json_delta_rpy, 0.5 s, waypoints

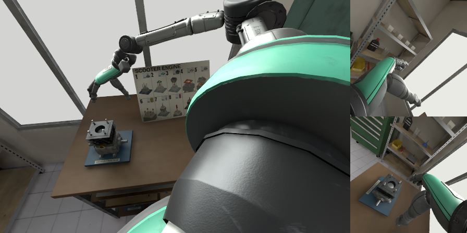R 505 -272 272, 1 9 -100, 70 71 7, 96, tips 15 -17 121, 21 110 122, 4 111 123, -13 111 119, -27 106 101. L 402 387 520, 63 -77 -9, -78 -61 -14, 96, tips 15 12 123, 21 -106 124, 4 -106 125, -13 -107 122, -28 -104 102. Base. Head -54 48. Camera 47 -64 645, 39 -55 -74, -81 -58 0

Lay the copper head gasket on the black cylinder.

{"right": {"position": {"x": -94.4, "y": -164.8, "z": 12.3}, "rotation": {"roll": -8.0, "pitch": -6.8, "yaw": -0.7}, "thumb": {"thumb_x": 0.0, "thumb_y": -0.5, "thumb_z": 0.0}, "index": {"index_x": -0.1, "index_y": 0.6, "index_z": -0.1}, "middle": {"middle_x": 0.1, "middle_y": 0.7, "middle_z": 0.7}, "ring": {"ring_x": 0.1, "ring_y": -0.5, "ring_z": 0.4}, "little": {"little_x": -0.7, "little_y": 3.2, "little_z": -2.5}}, "left": {"position": {"x": -0.1, "y": 0.0, "z": -0.2}}}
